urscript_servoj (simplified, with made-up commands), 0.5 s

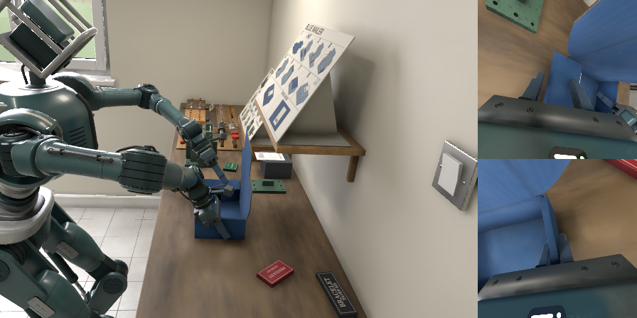R joints 96 30 -120 102 -126 59 -85, 537 -132 821, 51 -4 -86, -9 -100 -1, 9. L joints 80 45 -95 103 -122 43 -106, 558 112 874, 54 -39 -74, -7 -90 42, 51. Torso joints 347. Base. Camera 390 -1093 1487, 16 90 -40, 99 -15 7
right: servoj([1.6673, 0.5193, -2.1006, 1.7799, -2.2045, 1.0290, -1.4898])
right: rq_move(233)
left: servoj([1.4022, 0.7937, -1.6564, 1.8047, -2.1336, 0.7498, -1.8476])
left: rq_move(136)
set_torso([0.347])
set_base([0.000, 0.000, 0.0000])

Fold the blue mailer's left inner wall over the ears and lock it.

right: servoj([1.6448, 0.5157, -2.1113, 1.7748, -2.2414, 1.0185, -1.4642])
right: rq_move(235)
left: servoj([1.4538, 0.6604, -1.6885, 1.7905, -2.1940, 0.8968, -1.7542])
left: rq_move(153)
set_base([0.000, 0.000, -0.0003])
